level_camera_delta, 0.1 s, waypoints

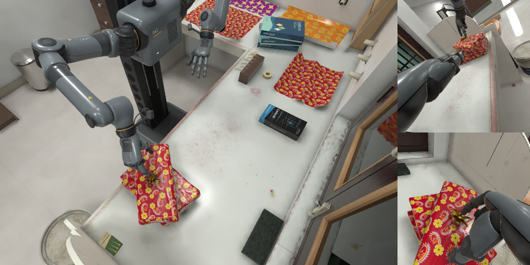R -176 727 347, 31 95 6, -6 9 -99, 50, tips 17 1 124, 28 91 125, 6 44 75, -13 40 66. L 5 721 837, -6 97 -24, 17 25 96, 28, tips 58 -103 74, 33 -143 96, 6 -153 101, -22 -144 97. Camera 1759, 0 84 55, 100 0 0

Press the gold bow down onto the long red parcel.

R501503503501500500499t500500500i500500500m500500500r500500500 L500500500501500500501t500500500i500500500m500500500r500500500
